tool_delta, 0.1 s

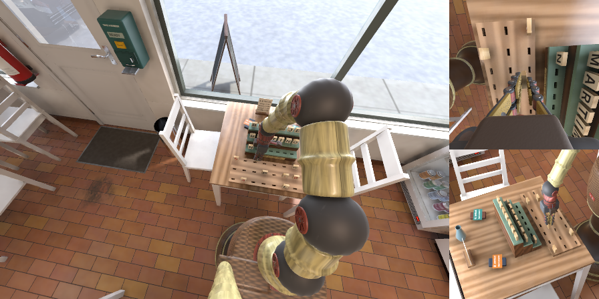R 202 884 467, 0 100 -1, 17 1 98, 11. Base. Camera 1757, 0 86 51, 100 0 0

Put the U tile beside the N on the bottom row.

R499548488499500500489 B500500500
